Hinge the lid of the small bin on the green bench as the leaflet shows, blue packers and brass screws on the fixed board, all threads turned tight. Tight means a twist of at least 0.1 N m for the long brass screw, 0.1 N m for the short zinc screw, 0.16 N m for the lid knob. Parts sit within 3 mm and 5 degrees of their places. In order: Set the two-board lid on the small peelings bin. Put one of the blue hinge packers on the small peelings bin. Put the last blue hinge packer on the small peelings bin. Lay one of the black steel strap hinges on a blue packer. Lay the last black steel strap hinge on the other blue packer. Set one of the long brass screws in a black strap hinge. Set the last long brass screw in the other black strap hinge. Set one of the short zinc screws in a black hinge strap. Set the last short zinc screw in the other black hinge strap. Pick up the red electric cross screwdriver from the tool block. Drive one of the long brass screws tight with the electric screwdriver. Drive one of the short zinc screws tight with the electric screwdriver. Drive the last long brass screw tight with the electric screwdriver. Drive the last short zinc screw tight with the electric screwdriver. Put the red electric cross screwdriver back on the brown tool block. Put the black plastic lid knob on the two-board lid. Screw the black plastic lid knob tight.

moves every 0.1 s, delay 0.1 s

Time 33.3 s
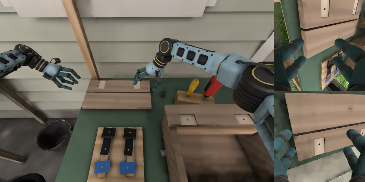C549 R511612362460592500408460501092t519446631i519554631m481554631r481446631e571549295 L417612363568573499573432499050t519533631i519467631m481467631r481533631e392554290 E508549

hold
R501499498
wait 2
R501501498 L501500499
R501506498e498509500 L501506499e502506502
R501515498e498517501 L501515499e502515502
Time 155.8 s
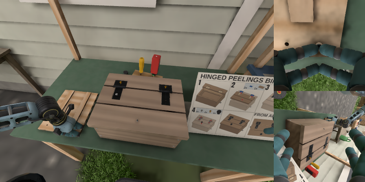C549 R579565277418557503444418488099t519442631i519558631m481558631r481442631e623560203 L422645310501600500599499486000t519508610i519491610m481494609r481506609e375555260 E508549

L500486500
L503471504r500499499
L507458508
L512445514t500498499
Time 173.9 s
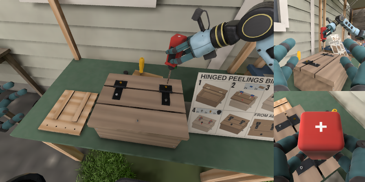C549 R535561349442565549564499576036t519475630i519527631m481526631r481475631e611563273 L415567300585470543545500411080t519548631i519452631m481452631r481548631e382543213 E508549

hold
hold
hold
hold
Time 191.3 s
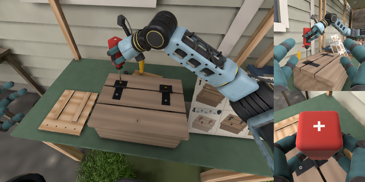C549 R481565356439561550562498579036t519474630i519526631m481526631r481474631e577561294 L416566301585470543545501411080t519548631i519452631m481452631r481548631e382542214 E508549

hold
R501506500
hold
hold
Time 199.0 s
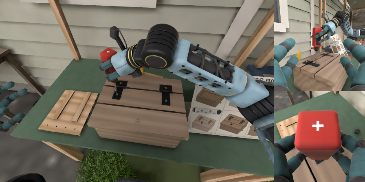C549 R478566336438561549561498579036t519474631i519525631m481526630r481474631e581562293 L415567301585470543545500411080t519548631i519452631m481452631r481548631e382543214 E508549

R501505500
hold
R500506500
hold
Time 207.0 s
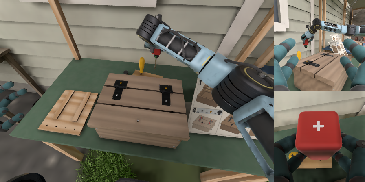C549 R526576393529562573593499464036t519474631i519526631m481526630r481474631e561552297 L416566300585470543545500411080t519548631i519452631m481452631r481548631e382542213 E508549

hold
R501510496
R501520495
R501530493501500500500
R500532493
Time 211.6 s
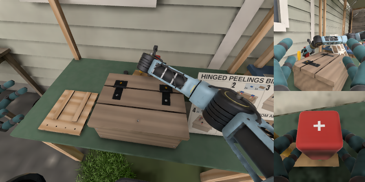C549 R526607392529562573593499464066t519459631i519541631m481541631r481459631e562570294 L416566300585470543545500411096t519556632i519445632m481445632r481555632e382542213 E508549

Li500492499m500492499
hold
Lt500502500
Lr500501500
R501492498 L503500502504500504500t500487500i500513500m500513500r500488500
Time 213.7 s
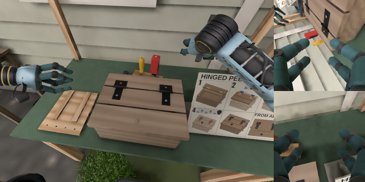C549 R565567364527563573594500465066t519459631i519541631m481541631r481459631e602565281 L437577333584546530449586509033t519525631i519475631m481475631r481526631e374550239 E508549

R570478464500501499500 L525509533533533538500t500501500
R570477464 L525509533533533538500
R569477464e536486446 L525509532533533538500i500499500m500499500r500501500
R564479467500500499500e531485446 L525509533531535537500
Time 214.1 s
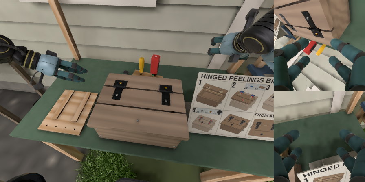C549 R588559352528562573594500465066t519459631i519541631m481541631r481459631e618562262 L445581344568570522434545560036t519526631i519474631m481474631r481526631e376551262 E508549

R554482472500500499500e523486454 L525509533528538534500
R538487480e515490467 L525509534523543531500
R522492488 L525510534517548528500
L525511534512551527500e550495568
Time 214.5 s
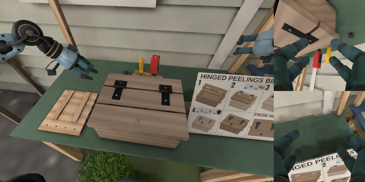C549 R601555346528562574594499465066t519459631i519541631m481541631r481459631e623559252 L451584353553583519453509588036t519526631i519474631m481474631r481526631e381551276 E508549

L525511534509553526500e557491565
R502499498 L525511533508554526500
L525510532508554526500
L526510531508554526500
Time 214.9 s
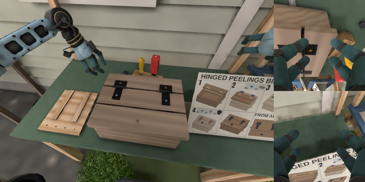C549 R602554345528562573594499465066t519459631i519541631m481541631r481459631e624557249 L458588364535594503507494600036t519526631i519474631m481474631r481526631e396550295 E508549

L526511531508554526500
L523510528507550524500
L519508523506542520500
L513505516504530515500
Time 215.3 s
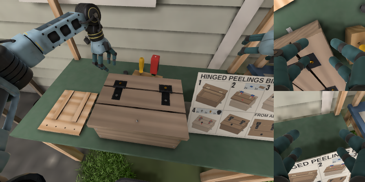C549 R603554345528562573593499465066t519459631i519541631m481541631r481459631e624557249 L465591373510599498559496581036t519526631i519474631m481474631r481526631e417546308 E508549

hold
L502501503
hold
hold
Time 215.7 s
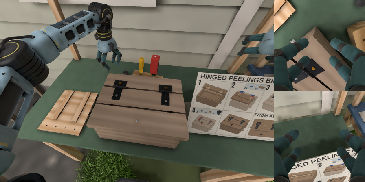C549 R602554345528562573594499465066t519459631i519541631m481541631r481459631e624557249 L467592376500600499574500567036t519526631i519474631m481474631r481526631e428545311 E508549

hold
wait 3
R498499499 L498500499
L497500499
hold
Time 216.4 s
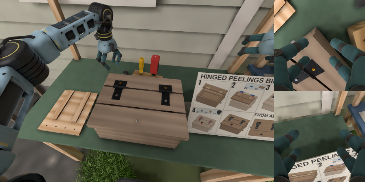C549 R602554345528562573594499465066t519459631i519541631m481541631r481459631e624557249 L467592377500600500574500567036t519526631i519474631m481474631r481526631e428545311 E508549

R498500499
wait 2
R499499499
hold
B505500500
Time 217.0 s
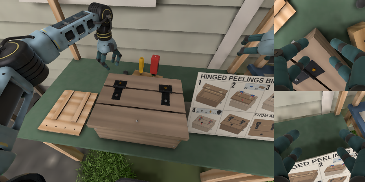C549 R602554345528562573594499465066t519459631i519541631m481541631r481459631e624557249 L467592377500600500574500567036t519526631i519474631m481474631r481526631e428545311 E508549

B514499500
B525499500
B535498500
B543498500
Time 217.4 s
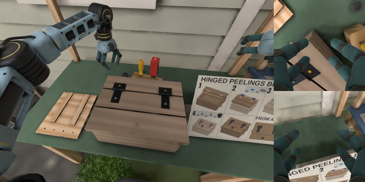C549 R602554346528562573594499465066t519459631i519541631m481541631r481459631e624558249 L467592378500600500574500567036t519526631i519474631m481474631r481526631e428545311 E508549

B549497499
B552497499
B552497500
B549497500
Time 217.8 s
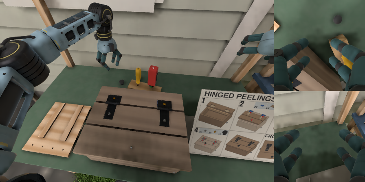C549 R602554345528562573594499465066t519459631i519541631m481541631r481459631e624557249 L467592377500600500574501567036t519526631i519474631m481474631r481526631e428545311 E508549

B544498500
L499499497 B537498500
B527499500
B516499500
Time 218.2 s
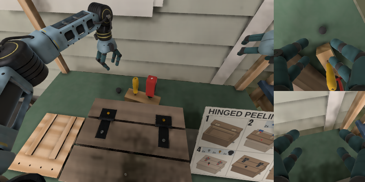C549 R602554344528562573594499465066t519459631i519541631m481541631r481459631e624557246 L467592376500600499574501567036t519526631i519474631m481474631r481526631e427545308 E508549

hold
hold
hold
hold
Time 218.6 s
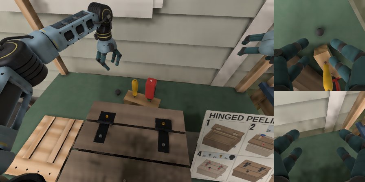C549 R602554344528562573594499465066t519459631i519541631m481541631r481459631e624557249 L467592376500600500574500567036t519526631i519474631m481474631r481526631e427545311 E508549

hold
hold
hold
hold
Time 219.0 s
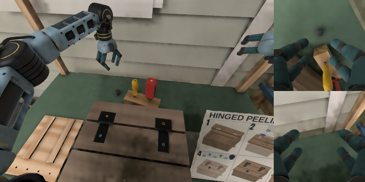C549 R602554345528562573594499465066t519459631i519541631m481541631r481459631e624557249 L467593377500600499574501567036t519526631i519474631m481474631r481526631e428545311 E508549

hold
hold
hold
L499513499
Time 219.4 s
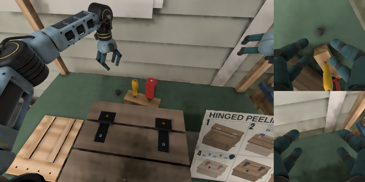C549 R602554345528562573594499465066t519459631i519541631m481541631r481459631e624557249 L467592377500600500574500567036t519526631i519474631m481474631r481526631e428545311 E508549

L499527498
L498546498
L498560498
L498569498
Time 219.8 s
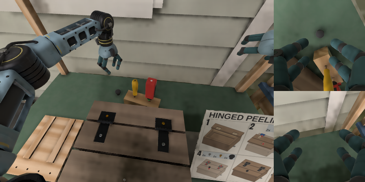C549 R602554345528562573594499465066t519459631i519541631m481541631r481459631e624557249 L467601377500600500574501567036t519526631i519474631m481474631r481526631e427548311 E508549

L499571498
L499562498
L499549498
L499531498
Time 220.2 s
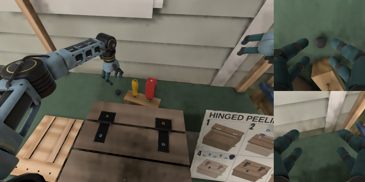C549 R602554345528562573594499465066t519459631i519541631m481541631r481459631e624557249 L466621376499600499574501567036t519526631i519474631m481474631r481526631e428557311 E508549

hold
L499507498
hold
hold
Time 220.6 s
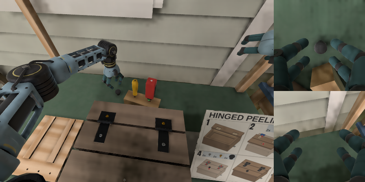C549 R602554345528562573594499465066t519459631i519541631m481541631r481459631e624557249 L466627376500600499574501567036t519526631i519474631m481474631r481526631e428560311 E508549

hold
L505508494
L511517489501500499500
L512526488
L510529490
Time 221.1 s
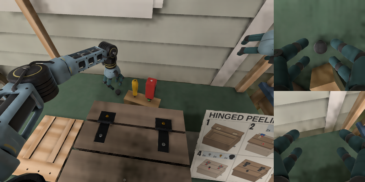C549 R602554345528562573594499465066t519459631i519541631m481541631r481459631e624557249 L468629375500600500574500567036t519526631i519474631m481474631r481526631e428561311 E508549

L505529493
L503527496
L501520498
hold
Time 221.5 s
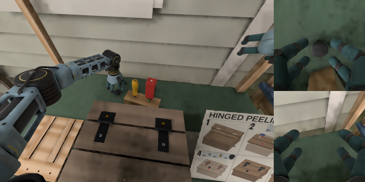C549 R602554345528562573594499465066t519459631i519541631m481541631r481459631e624557249 L470638373500600500574500567036t519526631i519474631m481474631r481526631e429565310 E508549

hold
Lt500495500i500505500m500505500r500495500
hold
Li500505500r500495500
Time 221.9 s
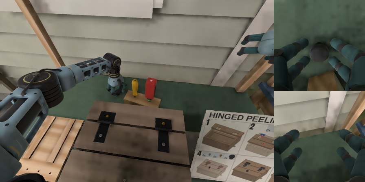C549 R602554345528562573594499465066t519459631i519541631m481541631r481459631e624557249 L470641373500600500574499567035t519525631i519475631m481475631r481526631e430567310 E508549

Lt500495500i500505500m500505500r500495500
Lt500495500i500505500m500505500r500495500
Li500505500m500505500r500495500
Lt500495500i500505500m500505500r500495500
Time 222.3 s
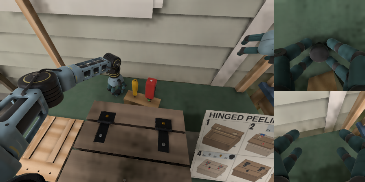C549 R602554345528562573594499465066t519459631i519541631m481541631r481459631e624557249 L470641373500600500574499567022t519519631i519481631m481481631r481519631e430567310 E508549

Lt500495500i500505500m500505500r500495500
Li500505500m500505500r500495500
Li500505500m500501500r500498500
Lt500496498i500507497m500507497r500493497
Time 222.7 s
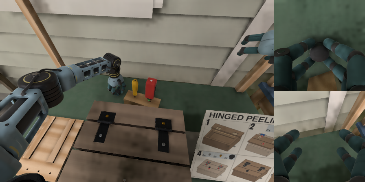C549 R602554345528562573594499465066t519459631i519541631m481541631r481459631e624557249 L470641373500600500574499567012t519514631i519486631m481485631r481515631e430567310 E508549

Lt500488495i500519491m500520491r500480491
Lt500480489i500529482m500531482r500470482
Lt500479489i500531480m500531481r500468480
L499499498t499482490
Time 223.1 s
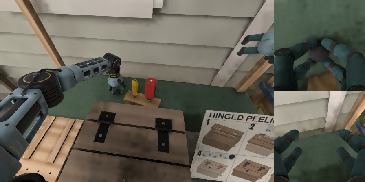C549 R602554345528562573594499465066t519459631i519541631m481541631r481459631e624557249 L470641373500600500574499567001t520508628i519491630m481490629r481512630e430567310 E508549

Li500528482
Lr500470481
hold
hold
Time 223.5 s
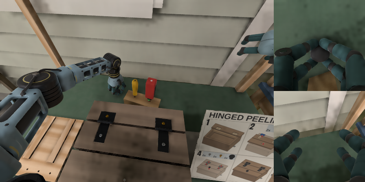C549 R602554345528562573594499465066t519459631i519541631m481541631r481459631e624557249 L470641373500600500574499567000t520507628i519491629m481491629r481512630e430567310 E508549

L499487499
L499474499
L499460498500498500500
L500452496500496500500
L501445494500490500500
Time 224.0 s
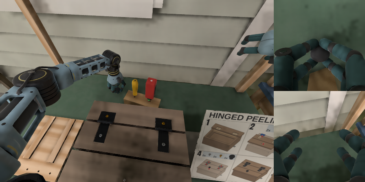C549 R602554345528562573594499465066t519459631i519541631m481541631r481459631e624557249 L470635373500600501574499567000t520507628i519491629m481491629r481512630e428564310 E508549

L502442491500483500500
L503440489499478500500
L503440488499475500500
L504442485499475500500
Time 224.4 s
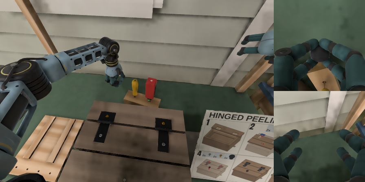C549 R602554345528562573594499465066t519459631i519541631m481541631r481459631e624557249 L471619371500600501564499577000t520507628i519491629m481491629r481512630e423557310 E508549

L506446482499474500500
L508453476499474500500
L510461470499474500500
L513471462499474500500
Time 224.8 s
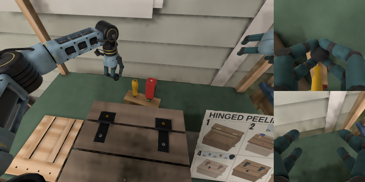C549 R602554345528562573594499465066t519459631i519541631m481541631r481459631e624557249 L473602367500600501542499591000t520507628i519491629m481491629r481512630e420550309 E508549

L516479455499474500500
L518487449499474500500
L520492445499474500500e489495495
L521495443499474500500e492494496
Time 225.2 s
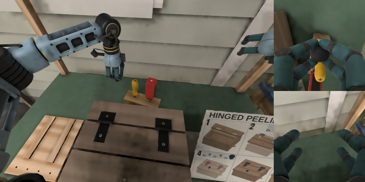C549 R602554345528562573594499465066t519459631i519541631m481541631r481459631e624557249 L477595355500600502516498599000t520507628i519491629m481491629r481512630e416548308 E508549

L522497441499474499500
L522498441498474499500
L522498440498474499500
L522498441498474500500
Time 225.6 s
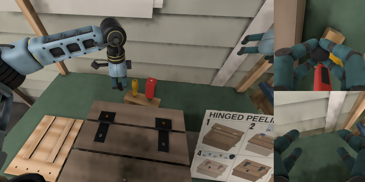C549 R602554345528562573594499465066t519459631i519541631m481541631r481459631e624557249 L484593338500600502489498599000t520507628i519491629m481491629r481512630e414546306 E508549

L522498440498474500500
L522498440499474500500
L522498441499474500500
L521495442499475499500
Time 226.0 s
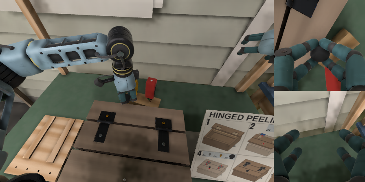C549 R602554345528562573594499465066t519459631i519541631m481541631r481459631e624557249 L491592321500600501463499593000t520507628i519491629m481491629r481512630e415545307 E508549

L520493444499475499500
L517490452499479499500
L514490462498483500500
L509492475499489500500
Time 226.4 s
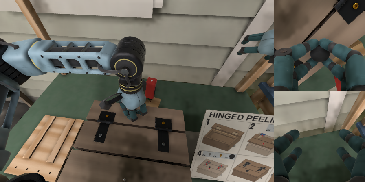C549 R602554345528562573594499465066t519459631i519541631m481541631r481459631e624557249 L497591305500600502441499580000t520507628i519491629m481491629r481512630e421542309 E508549

hold
hold
hold
hold
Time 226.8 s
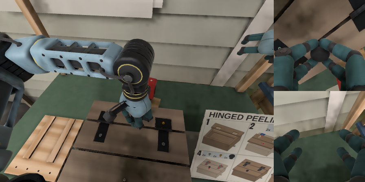C549 R602554345528562573594499465066t519459631i519541631m481541631r481459631e624557250 L499589299500600501433499574000t520507628i519491629m481491629r481512630e424540310 E508549

L499500498499500499500
hold
hold
L499500499500500500500 B499500500
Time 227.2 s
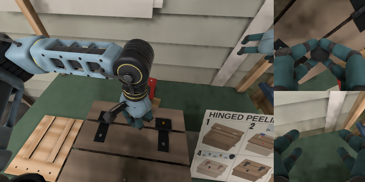C549 R602554345528562573594499465066t519459631i519541631m481541631r481459631e624557249 L499589298500600500433500574000t520507628i519491629m481491629r481512630e424541310 E508549

B491500500
B477500500
B461501501
L498497493 B449501501
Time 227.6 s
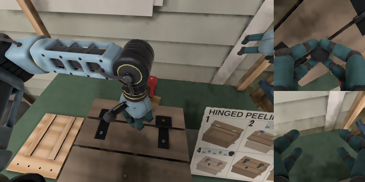C550 R602555344528562573594499465066t519459631i519541631m481541631r481459631e624557249 L499589297500600500433500574000t520507628i519491629m481491629r481512630e424540309 E508549

B442501501
B442500501
B448500501
B461500500
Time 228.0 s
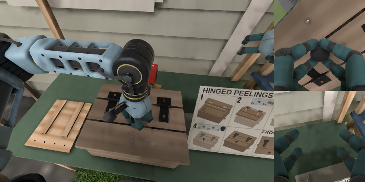C549 R602553345528561574594499465066t519459631i519541631m481541631r481459631e625557253 L499589299500600501433500574000t520507628i519491629m481491629r481512630e425541314 E508549

B477501500
hold
hold
hold
